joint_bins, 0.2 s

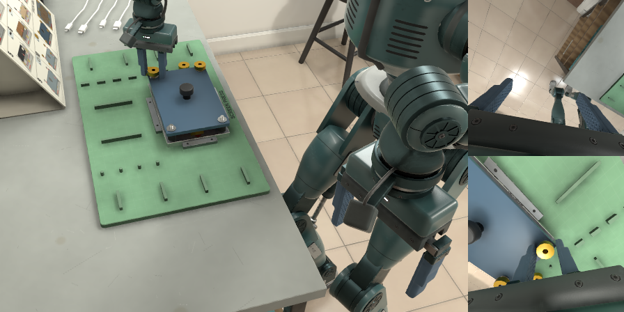R joints 71 84 -86 110 -97 77 166, 369 -417 64, 0 0 -100, 67 -75 0, 34. L joints 124 53 -110 83 -71 100 -152, 488 343 319, 0 0 -100, 0 -100 0, 110. Torso joints 385. Base. Camera 864 553 842, -44 -57 -70, -81 58 3

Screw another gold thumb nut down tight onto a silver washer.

127 128 129 128 128 128 103 96 128 128 128 128 128 128 128 255 128 128 128 128
